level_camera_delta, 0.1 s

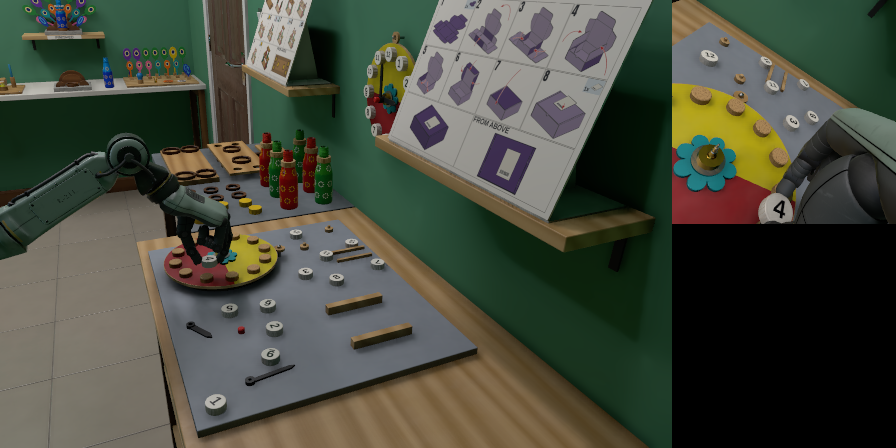R -253 520 972, 0 100 1, 98 0 21, 13, tips 20 34 148, 21 79 150, 8 54 76, -14 52 67. Base. Camera 610, 1 42 91, 100 -2 0

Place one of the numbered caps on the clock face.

R495512490499495499487t501512497i502489497m500500500r500500500
